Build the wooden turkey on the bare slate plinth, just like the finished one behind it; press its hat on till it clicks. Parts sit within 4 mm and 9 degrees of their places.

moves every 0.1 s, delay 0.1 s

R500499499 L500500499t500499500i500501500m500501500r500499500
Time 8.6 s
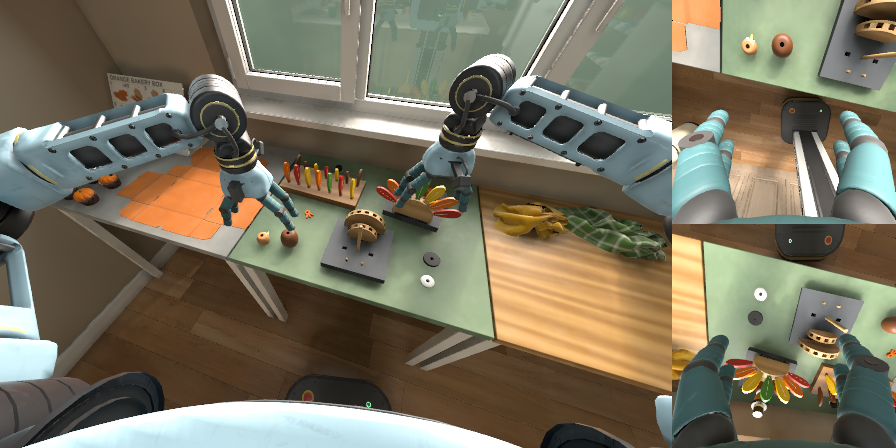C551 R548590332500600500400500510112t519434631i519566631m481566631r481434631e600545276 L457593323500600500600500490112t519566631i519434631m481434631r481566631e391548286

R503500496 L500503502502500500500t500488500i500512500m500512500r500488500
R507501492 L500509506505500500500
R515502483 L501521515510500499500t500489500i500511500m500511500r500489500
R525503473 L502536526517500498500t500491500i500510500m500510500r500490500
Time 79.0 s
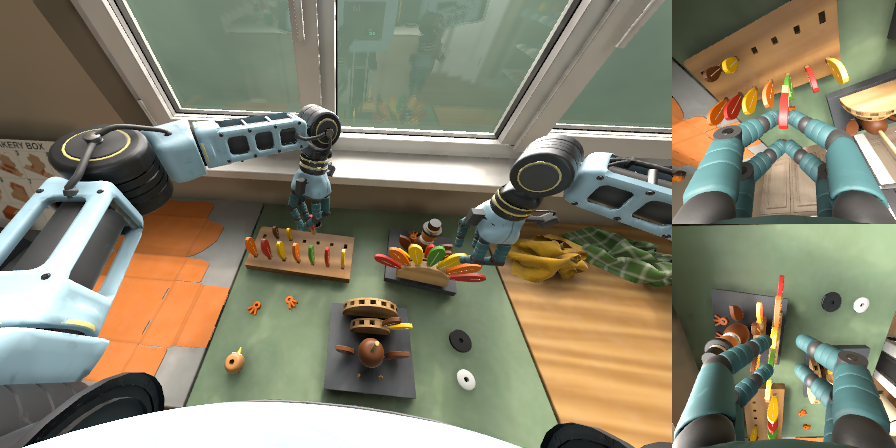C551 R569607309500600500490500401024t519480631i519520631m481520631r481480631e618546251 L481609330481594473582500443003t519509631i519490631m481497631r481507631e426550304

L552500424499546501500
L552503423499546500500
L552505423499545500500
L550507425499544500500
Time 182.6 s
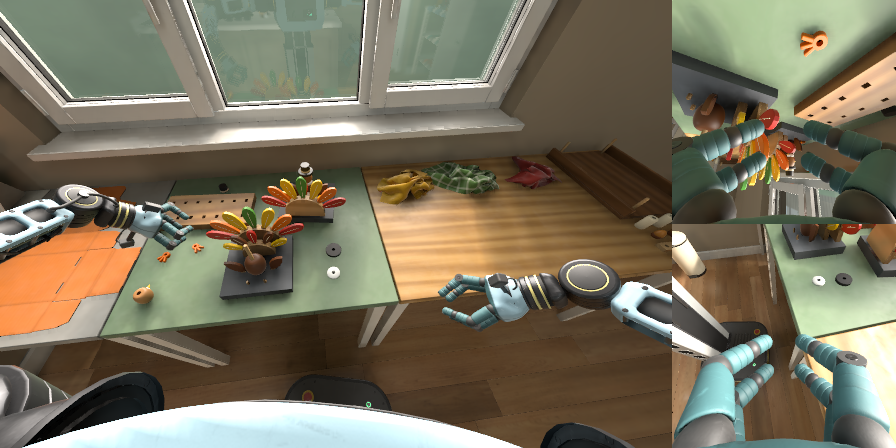C551 R560628288428569510511498599023t519480631i519520631m481520631r481480631e624557219 L391631343548581534440501580033t518524609i519475610m481475610r481524609e372558253

L443539486478474523500i500500499
L444538487477475521500t500501500
L447537488477476519500
L451535489478478516500e514511536
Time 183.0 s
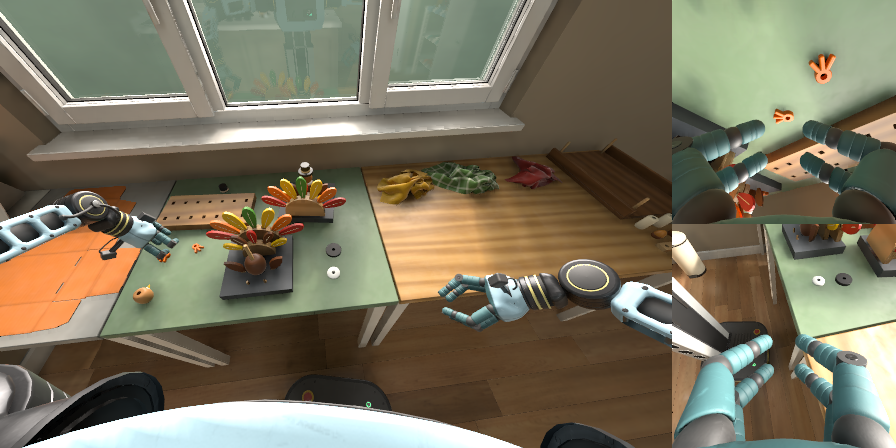C551 R561628288428569510511498599023t519480631i519520631m481520631r481480631e624557219 L373644339519595523421502561032t518524609i519476609m481476609r481524609e372560256

L459532490481481513500
L466527492484485510500
L476521494488489507500
L485516496492493505500
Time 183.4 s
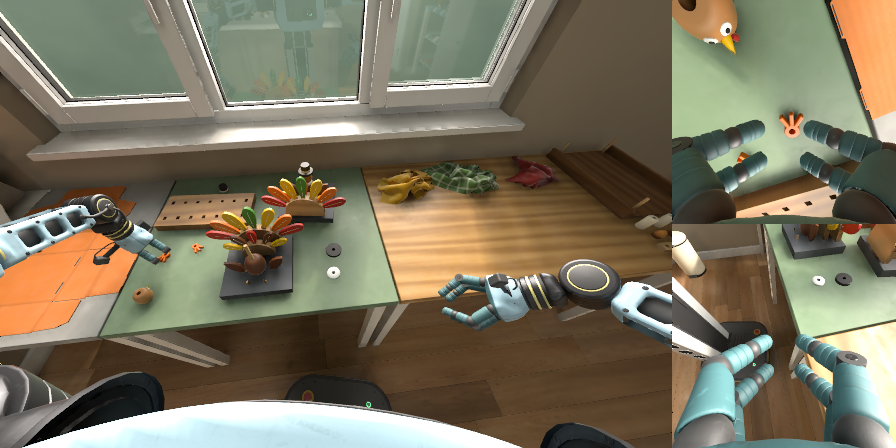C551 R561628288428569510511498599023t519480631i519520631m481520631r481480631e624557218 L359654335504600505410501544033t518524609i519476609m481476609r481524609e377563266

L493511497
L497508499498498502500
L499505499
L500503499
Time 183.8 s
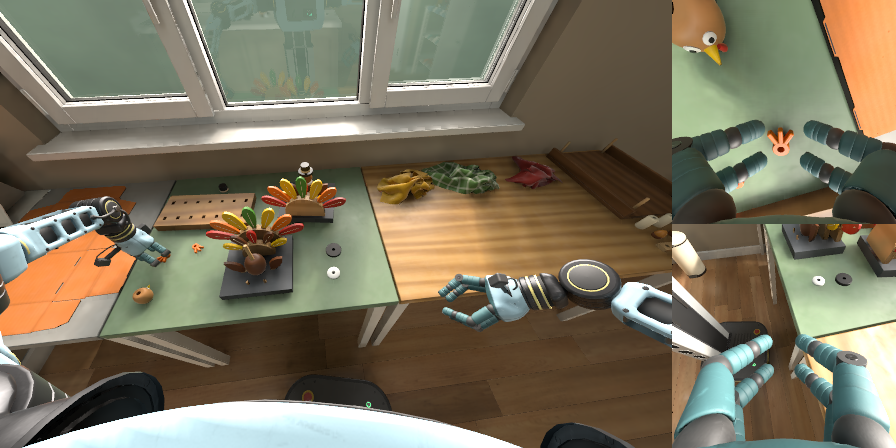C551 R560628288428569510511498599023t519480631i519520631m481520631r481480631e624557218 L356658335500600500408500539033t518524609i519476609m481476609r481524609e380566271

hold
L501501499
hold
hold
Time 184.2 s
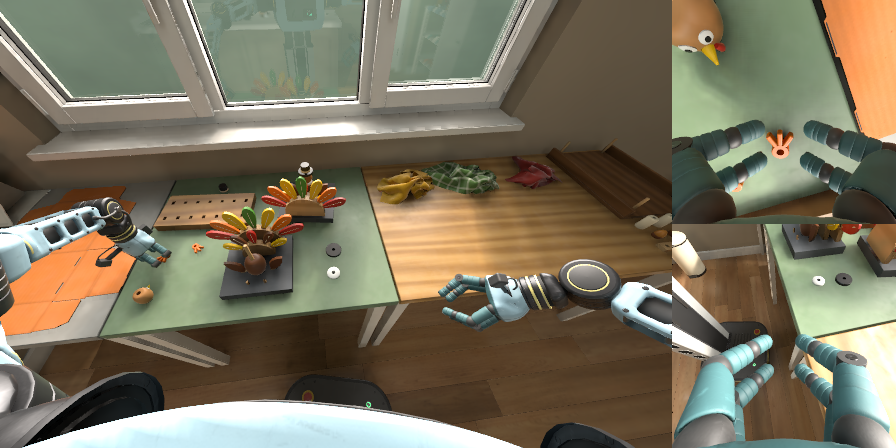C551 R561628288428569510511498599023t519480631i519520631m481520631r481480631e624557218 L356659334500600500408500539033t518524609i519476609m481476609r481524609e380567271

hold
L503506499500498500500t500495501i500505501m500505500r500495500
L505513499500497500500
L505516499t500495500m500505499r500495499
L503514499t500494500i500505500m500505500r500495500
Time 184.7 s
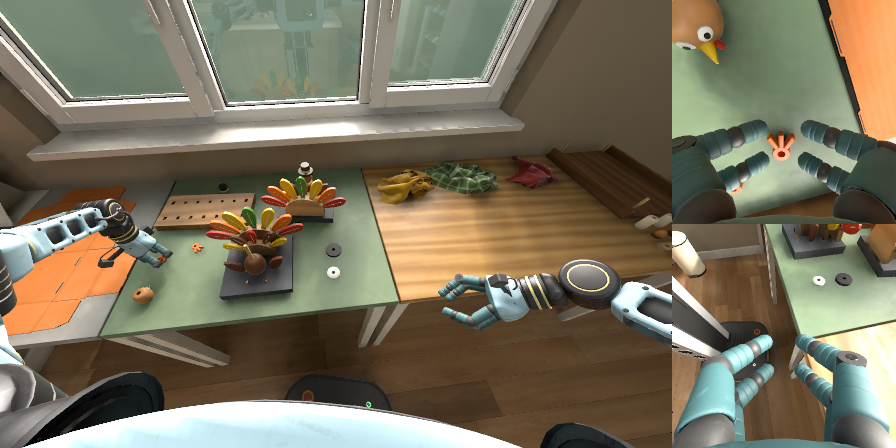C551 R560628288428569510511498599023t519480631i519520631m481520631r481480631e624557218 L357660335500600500407500538026t518521610i519479609m481479609r481521609e381568272

Lt500494500i500505500m500505500r500495500
Lt500495500i500505500m500505500r500495500
Lt500495500i500505500m500505500r500495500
Lt500495500i500505500m500500499r500500499
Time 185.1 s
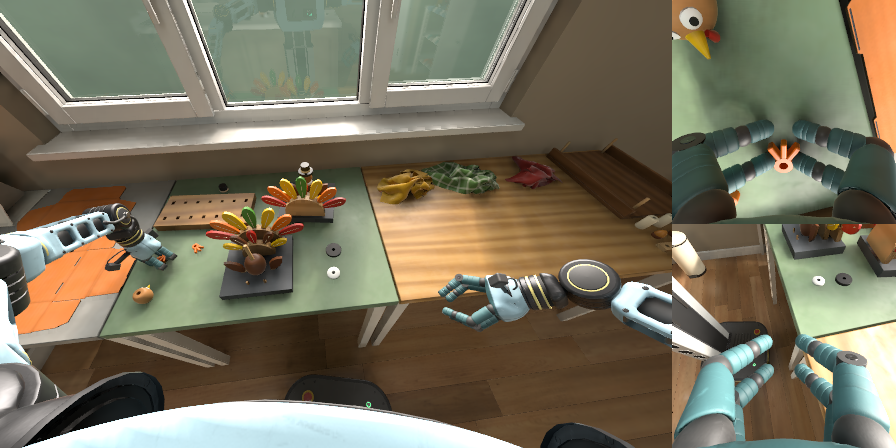C551 R560628288428569510511498599023t519480631i519520631m481520631r481480631e624557218 L358664335500600500407500537014t518514609i519484609m481484609r481516609e382569273

Lt500495500i500505500
Lt500495499i500505499m500499499r500501499
Lt500495500i500505500
L501500499i500505500
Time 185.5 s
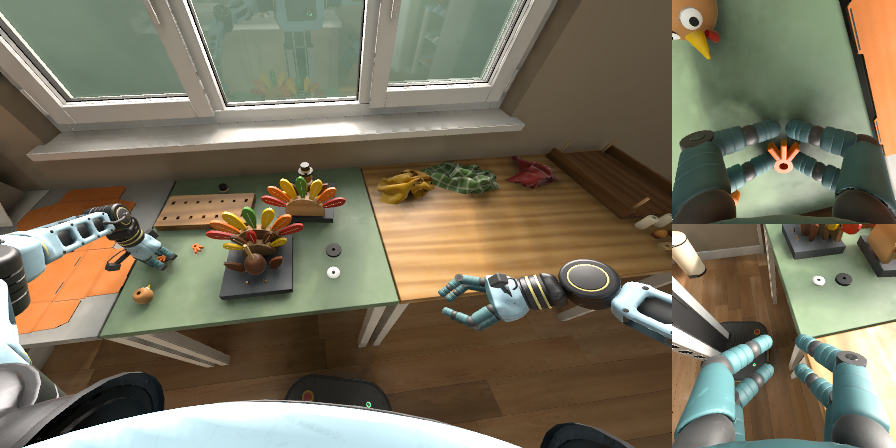C551 R560628288428569510511498599023t519480631i519520631m481520631r481480631e624557218 L358664335500600500407500537002t518508609i519490609m481483609r481516609e382569273

Lt501500500i500501500
Lt501500498i500502497m500504498r500496498
Lt500498497i500505495m500506496r500494496
L500499499t500496497i500506495m500508496r500492496
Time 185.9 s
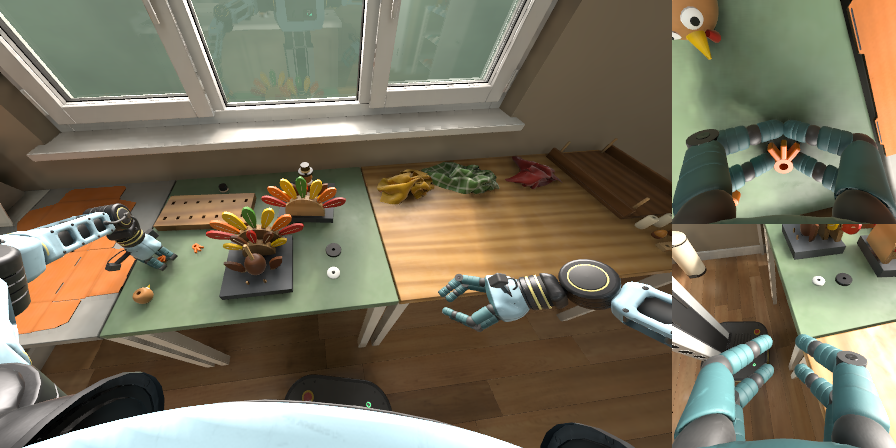C551 R560628288428569510511498599023t519480631i519520631m481520631r481480631e624557218 L358664335500600500407500537000t519506609i519492609m481484609r481516609e382569273

L500496499
L500492499
L500488499
L500486499m500506496r500494496
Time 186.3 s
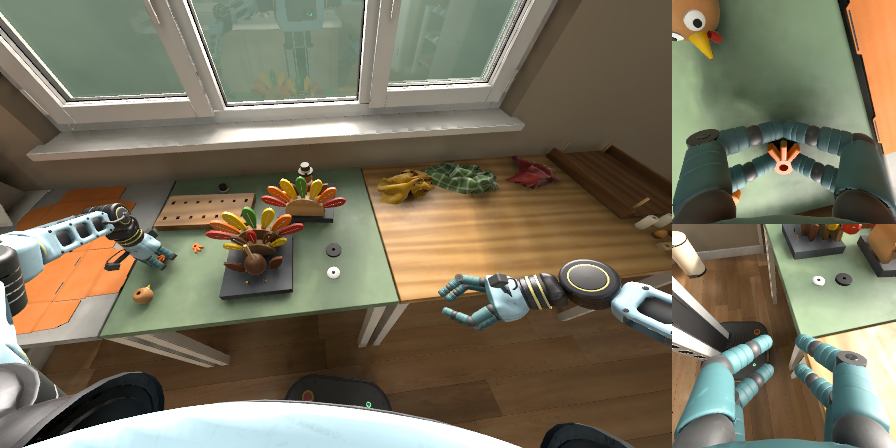C551 R560628288428569510511498599023t519480631i519520631m481520631r481480631e624557218 L358663334500600500407500537000t519505607i519494608m481485608r481514608e382569273

L500488499
Lt500500501i500500499m500501499r500499499
Lt500501500i500499500
Lt500501500
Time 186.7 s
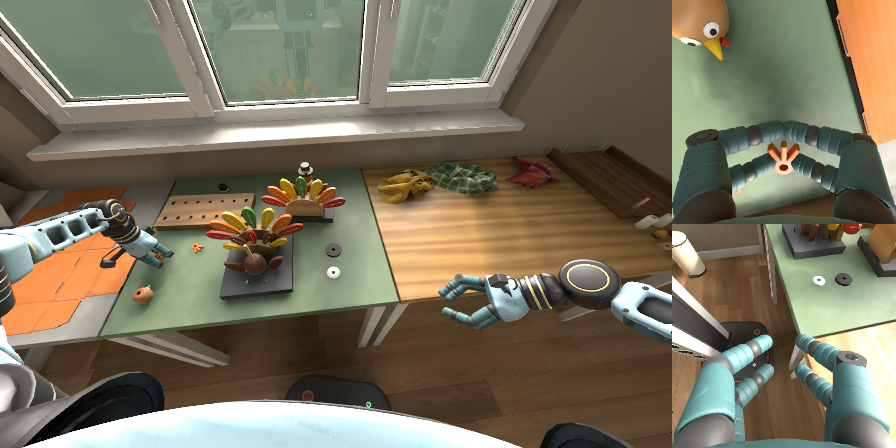C551 R560628288428569510511498599023t519480631i519520631m481520631r481480631e624557218 L358660334500600500407500537000t519506608i519493608m481485608r481515608e380567272

hold
L501499499t500499500i500502499m500503499r500497499
Lt500497498i500505497m500506497r500494497
Lt500496498i500506496m500507496r500493496
L504497496500499500500t500498499i500504498m500504498r500496498
L509494491500498500500t500500501i500500501m500501499r500499499
L520492479500495500500t500501500i500499500
L532490466500493500500
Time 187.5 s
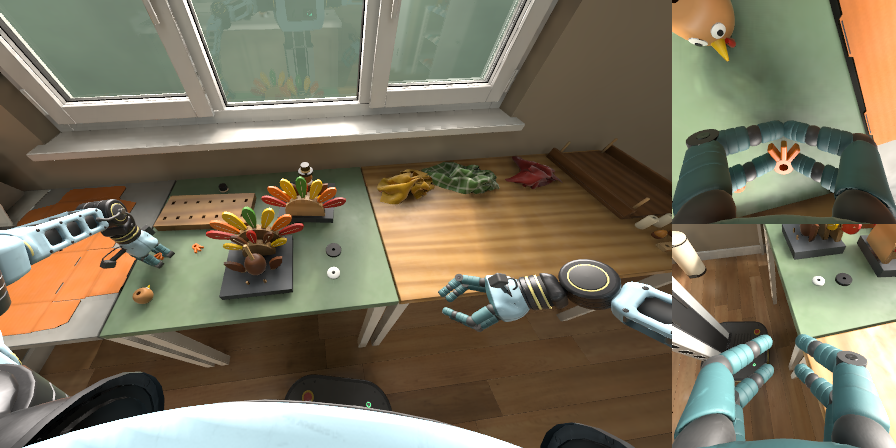C551 R560628288428569510511498599023t519480631i519520631m481520631r481480631e624557218 L359659334500600500407500536000t519506608i519493608m481485608r481515608e379566270

L544490453500490500500
L554489446500489499500t500498499i500502498m500503498r500497498
L562489444500487499500t500496498i500505497m500506497r500494497
L568489447500487499500i500506496m500507496r500493496
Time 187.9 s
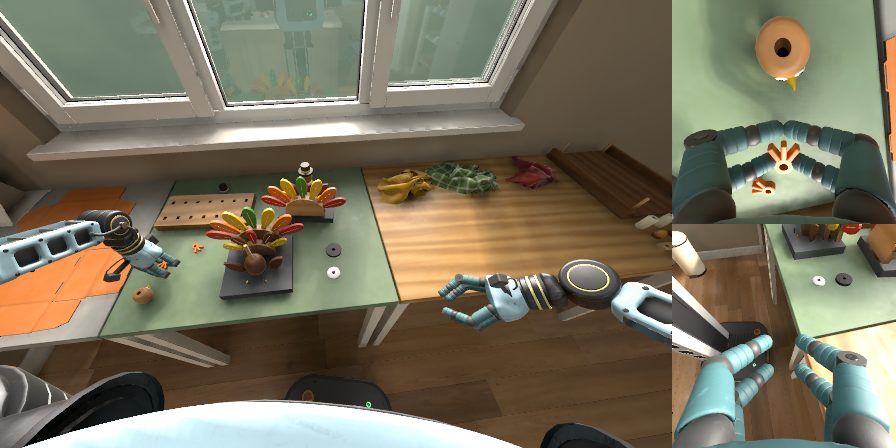C551 R561628288428569510511498599023t519480631i519520631m481520631r481480631e624557218 L370656322499600500404499528000t519506608i519492608m481484608r481515608e373561257

L574489455500486499500t500499500i500501500m500502499r500498499
L579489465499486499500t500500501r500499499
L583489477499486499500t500501500i500499500m500501499
L585489488499486499500i500500499
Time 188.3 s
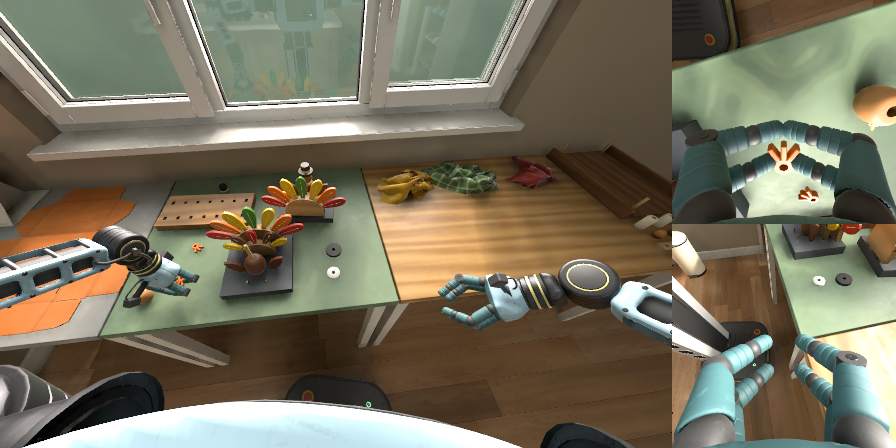C551 R560628289428569510511498599023t519480631i519520631m481520631r481480631e624557219 L391653308499600501401499514000t519506608i519493608m481485608r481515608e370558246

L584490497499486499500i500501499r500498499
L582491502500487499500t500498499i500503499m500503499r500497499e512510546
L572494504500489499500t500497498i500505497m500506497r500494497
L561497505500491499500t500496497i500506496m500507496r500493496
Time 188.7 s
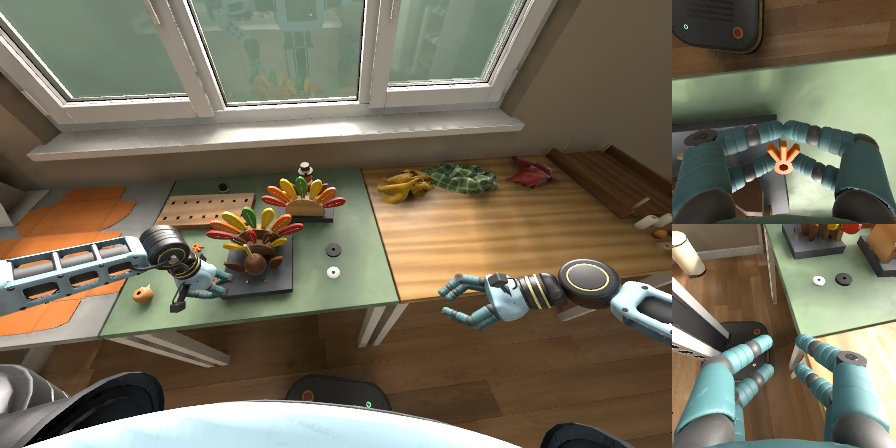C551 R560628289428569510511498599023t519480631i519520631m481520631r481480631e624557219 L417650305499600500400499499000t519506608i519492608m481484608r481515608e372560255

L543502504500493499500t500499500i500501500m500502499r500498499
L528506502m500501499r500499499
L514507500t500501500i500499500
L506507499i500500499
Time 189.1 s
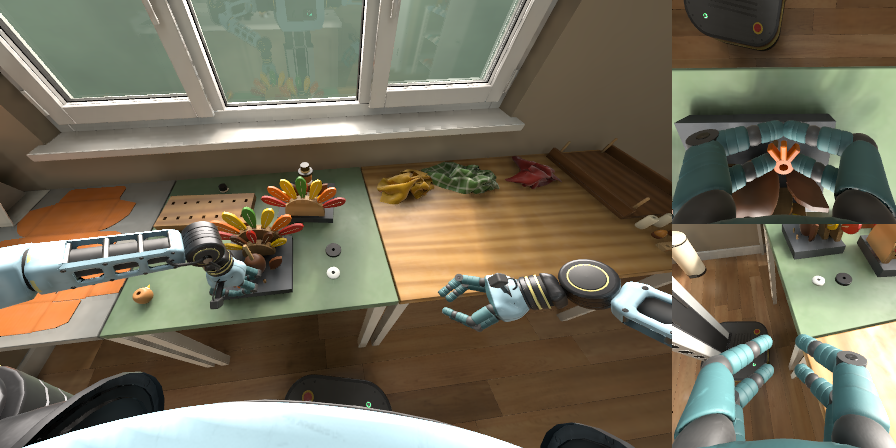C551 R560628288428569510511498599023t519480631i519520631m481520631r481480631e624557218 L433650307500600500400500490000t519506608i519493608m481485608r481515608e376563266

L502505499
Lt500498500i500502499m500503499r500497499
Lt500496498i500505497m500506497r500494497
L499501499i500506496m500507496r500493496
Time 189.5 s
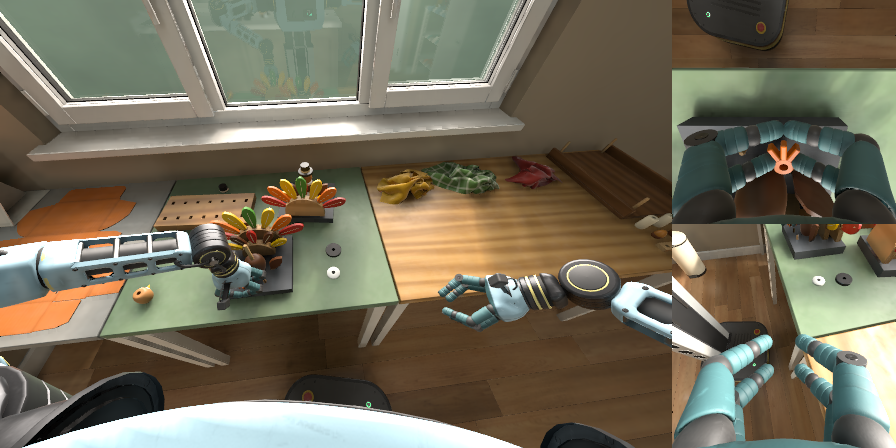C551 R560628288428569510511498599023t519480631i519520631m481520631r481480631e624557218 L434652307500600500401500490000t519506608i519492608m481484608r481515608e377564268

Lt500499500i500501500m500502499r500498499
Lt500500501m500501499r500499499
Lt499500500
Lt500500499i500500499
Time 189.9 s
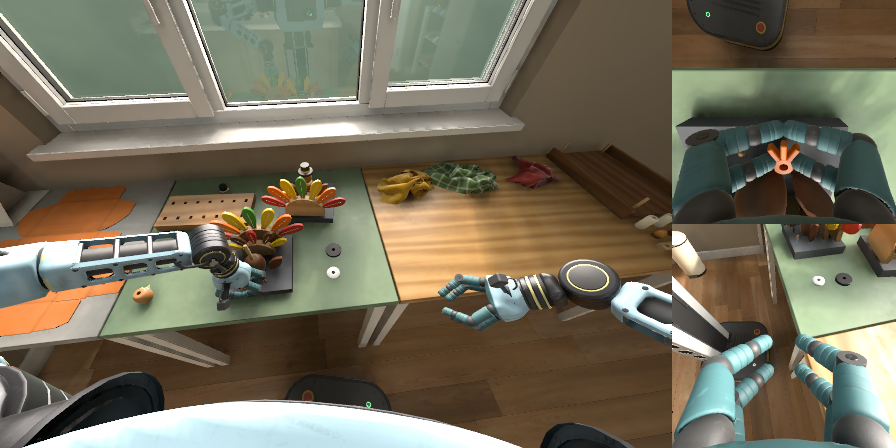C551 R560628288428569510511498599023t519480631i519520631m481520631r481480631e624557218 L434653307500600500401500490000t519506608i519492608m481484608r481515608e377564268

Li500501499
hold
L500500500
L501501500
L501503500
L501505500499500500500
L501506500
L500508500
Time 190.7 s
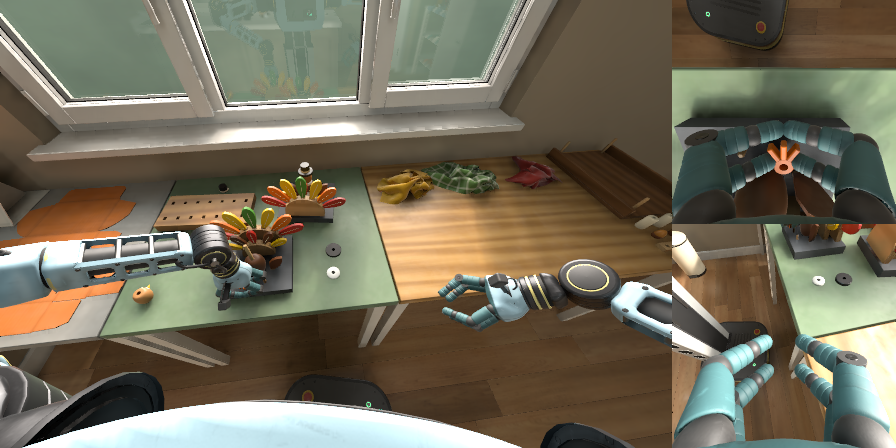C551 R560628288428569510511498599023t519480631i519520631m481520631r481480631e624557218 L434654307500600499401500490000t519506608i519492608m481484608r481515608e378564269

L500509499
L500509499
L500507499
hold
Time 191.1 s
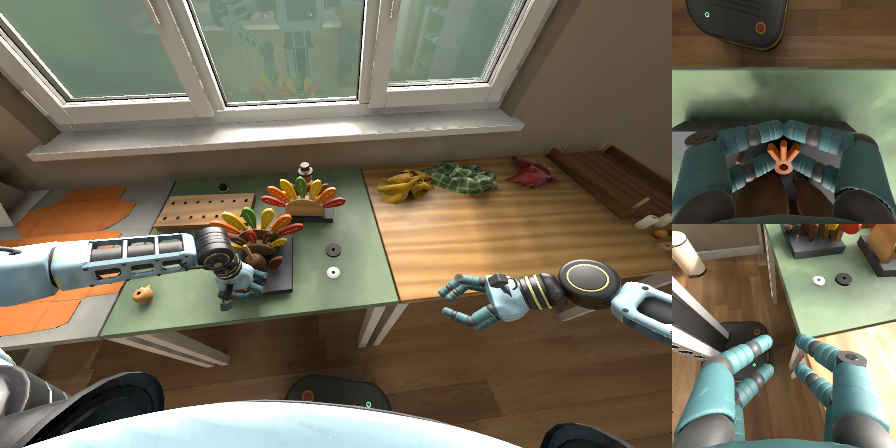C551 R560628288428569510511498599023t519480631i519520631m481520631r481480631e624557218 L435656307500600499401500490000t519506608i519492608m481484608r481515608e379565269

hold
hold
L500500499
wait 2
Lt500501500i500499500m500501499r500499499
L500499499t500508501i500493501m500497500r500503500
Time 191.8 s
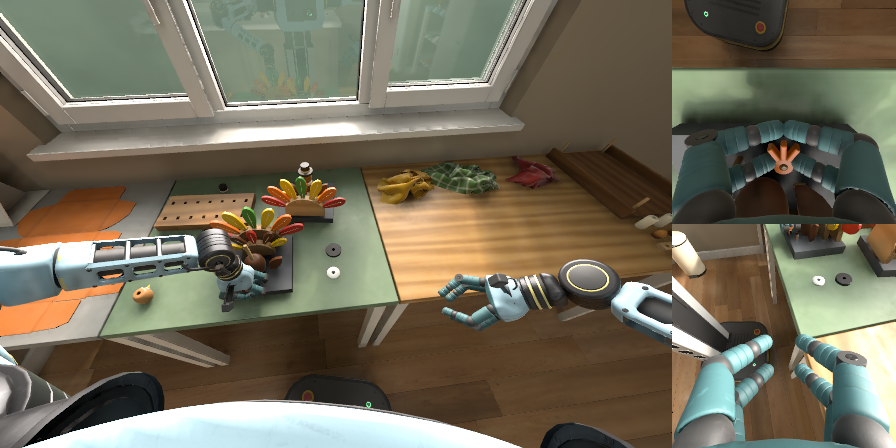C551 R560628288428569510511498599023t519480631i519520631m481520631r481480631e624557218 L435657307500600499401500490000t519506608i519492608m481484608r481515608e379566270

Lt500515501i500486501m500493500r500507500
L499497500t500515501i500485501m500492501r500508501
L498492500500499500500t500510500
L494486500500498500500
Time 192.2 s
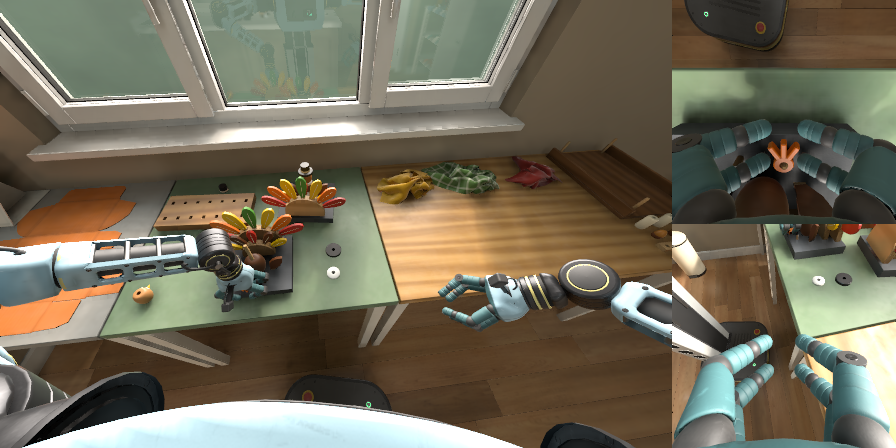C551 R560628288428569510511498599023t519480631i519520631m481520631r481480631e624557218 L435657307500600499401500490026t519521609i519479609m481478609r481522609e379566270

L480479501501494500500
L462474502501489500500
L442473503501484500500
L429475506500479500500
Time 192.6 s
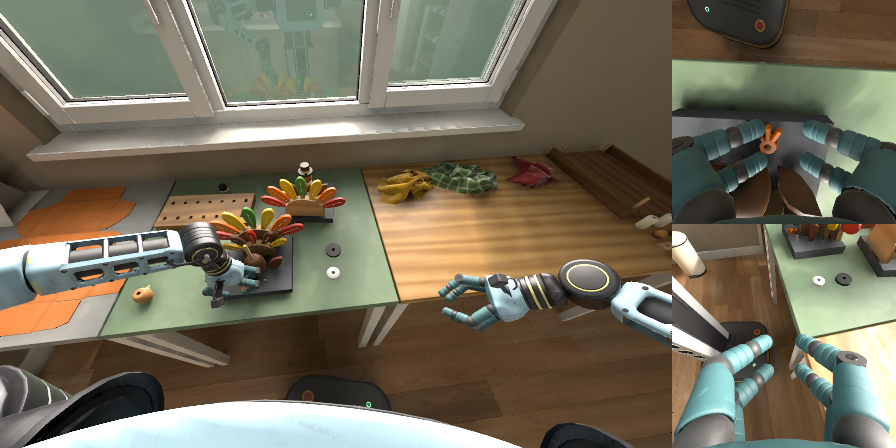C551 R560628288428568510511498599023t519480631i519520631m481520631r481480631e624557218 L428651308500600499401500483032t519524609i519476609m481476609r481524609e376563265

L424477512500477500500
L426479520500476500500
L434479532500476501500
L442480543500475501500
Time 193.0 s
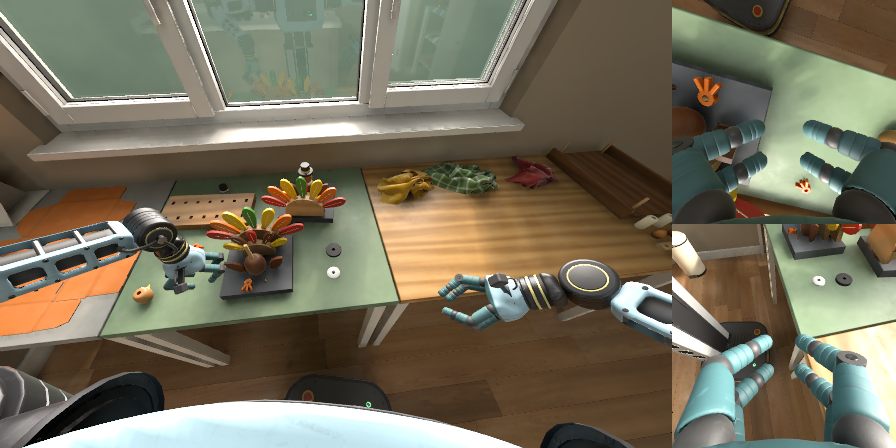C551 R560628289428569510511498599023t519480631i519520631m481520631r481480631e624557219 L403643314501600499410501457032t519524609i519476609m481476609r481524609e371558251

L452480556500475501500
L460483565501475501500
L469490566501477501500e517502550
L476501561501479501500e522506552
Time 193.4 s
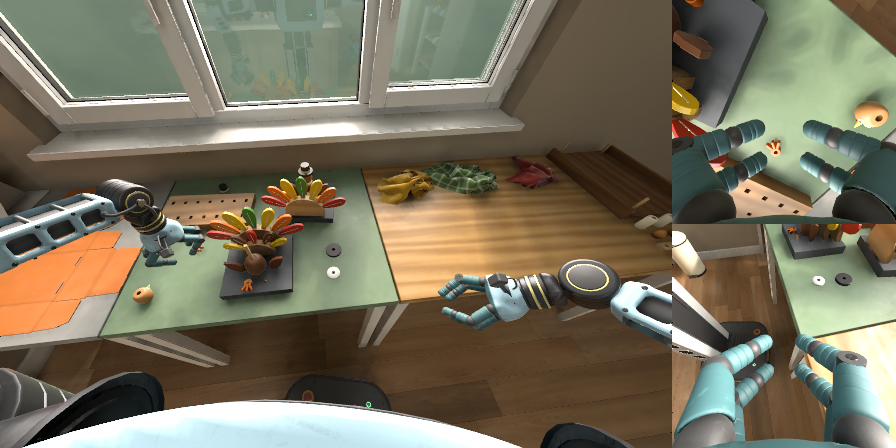C551 R560628288428569510511498599023t519480631i519520631m481520631r481480631e624557219 L390638329501600499422500438032t519524609i519476609m481476609r481524609e373559257

L483517547501482502500e522507545
L488533532501485502500
L494545517501489502500
L497548508501492501500
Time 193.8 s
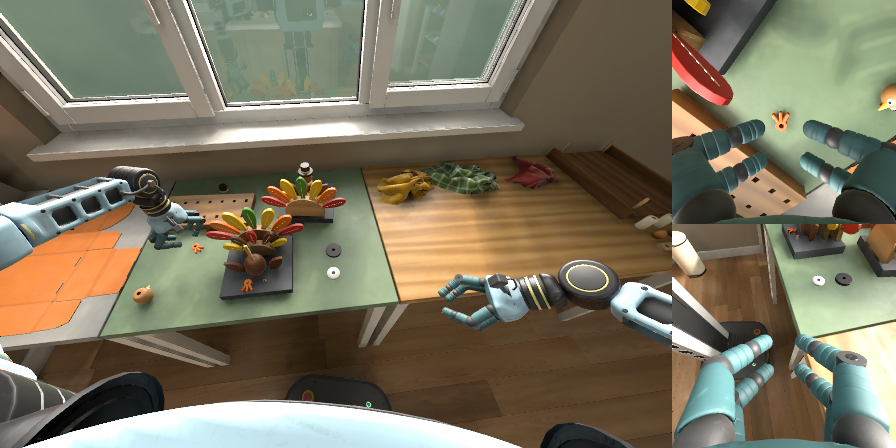C551 R560629288428569510511498599023t519480631i519520631m481520631r481480631e624557218 L385643343501600499435500424032t519524609i519476609m481476609r481524609e379561271

L500541502
L501531500
L501520499
L501512499
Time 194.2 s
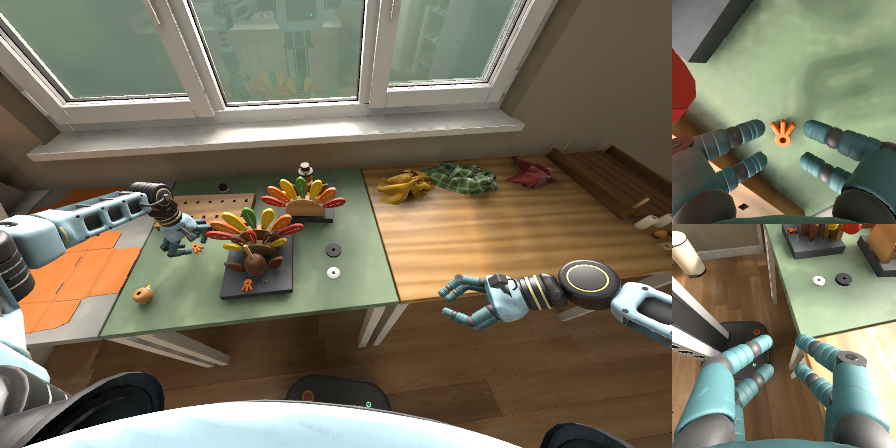C551 R560629288428569510511498599023t519480631i519520631m481520631r481480631e624557218 L384656345500600500440500420032t519524609i519476609m481476609r481524609e383566276

hold
L500503499
hold
L500501499
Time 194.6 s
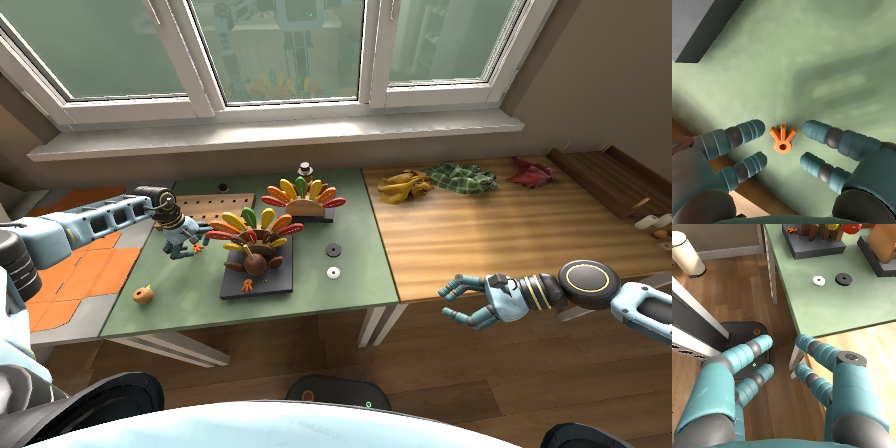C551 R560629288428569510511498599023t519480631i519520631m481520631r481480631e624557218 L384658345500600500440500420032t519524609i519476609m481476609r481524609e384567277

hold
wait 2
L502507499t500495500i500505500m500505500r500495500
L504514498
L504518498t500495500i500505500m500505500r500495500
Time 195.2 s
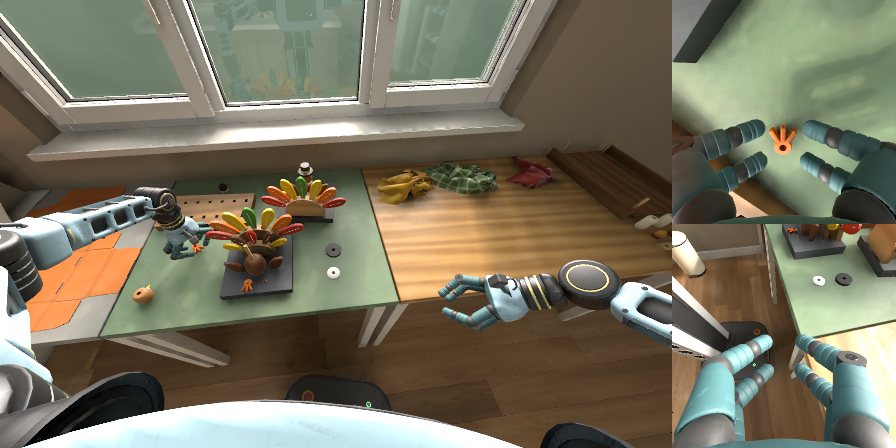C551 R560629288428569510511498599023t519480631i519520631m481520631r481480631e624557218 L384659345500600500440500420030t519523609i519477609m481477609r481523609e384568277

L503515498t500495500i500505500m500505500r500495500
L501509499t500495500i500505500m500505500r500495500
Lt500495500i500505500m500505500r500495500
L500501499t500495500i500505500m500505500r500495500
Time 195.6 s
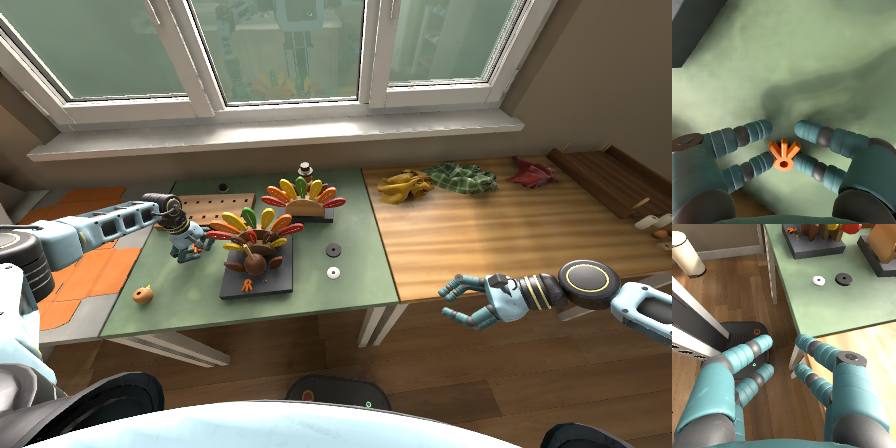C551 R560629288428569510511498599023t519480631i519520631m481520631r481480631e624557218 L385664344500600500440500420015t519515609i519484609m481484609r481516609e386570278

Lt500495500i500505500m500500499r500500499
Lt500495500i500505500m500500499r500501499
Lt500495500i500505500
Lt500495500i500505500
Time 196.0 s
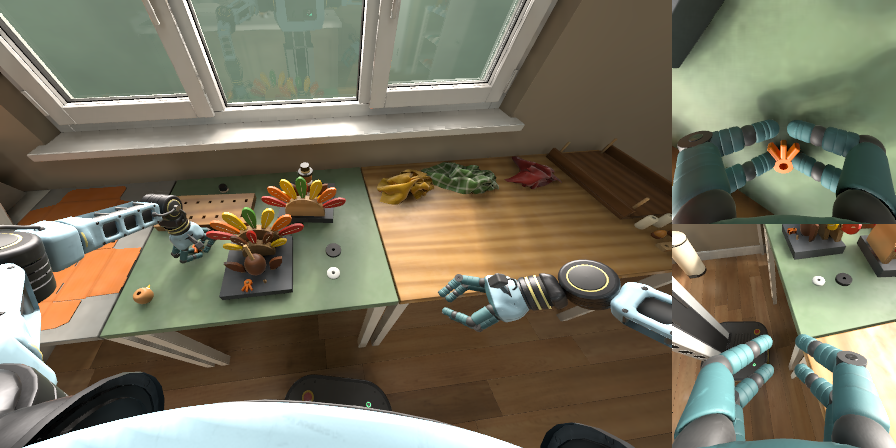C551 R560629288428569510511498599023t519480631i519520631m481520631r481480631e624557218 L385664345500600500440500420005t519510609i519489609m481484609r481516609e386570278

Lt500496500i500505500
Lt500500499i500501499m500502499r500498499
Lt500499498i500503497m500505498r500495498
Lt500497497i500505495m500507496r500493496
Lt500496497i500506495m500507496r500493496
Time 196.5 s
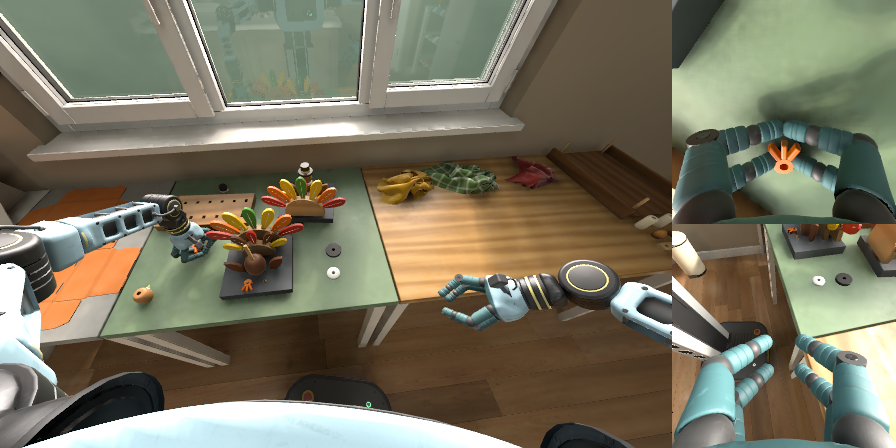C551 R560629288428569510511498599023t519480631i519520631m481520631r481480631e624557218 L385664344500600500440500420000t519506608i519493608m481485609r481515609e386570278

L500496499i500505496
L500493499
L500488499
L500486499
L500488499
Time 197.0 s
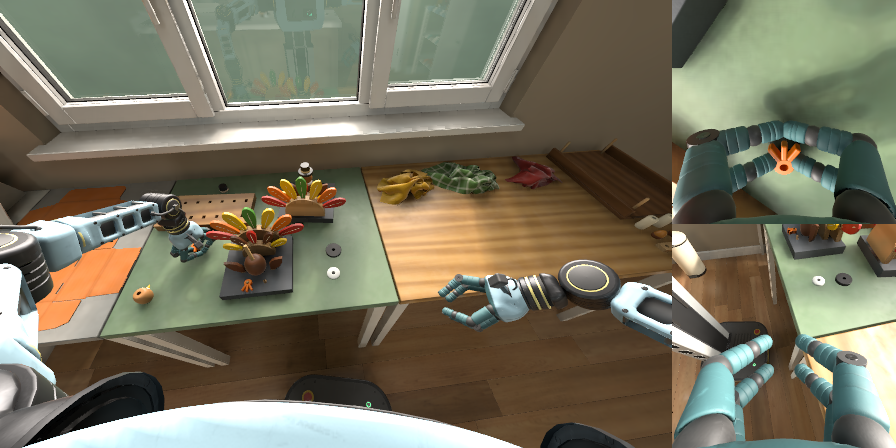C551 R560629288428569510511498599023t519480631i519520631m481520631r481480631e624557218 L385663344500600500439500420000t519505608i519494608m481486608r481515608e385569278

Lt500501500i500501500m500502499r500498499
Li500499500m500501499r500499499
Lt500501500
Lr500498499
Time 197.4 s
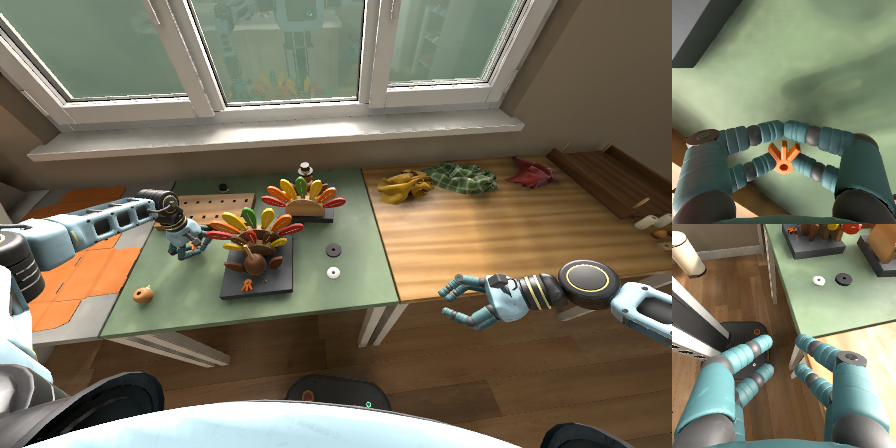C551 R560629288428569510511498599023t519480631i519520631m481520631r481480631e624557218 L385660344500600500440500420000t519507608i519493608m481485609r481516609e384568277

Lt500499499i500502498m500503498r500497498
L500499498t500497498i500505497m500506497r500494497
L502496493500502500500t500496498i500506497m500507496r500493496
L503494485500503500500t500498499i500503498m500505497r500495497
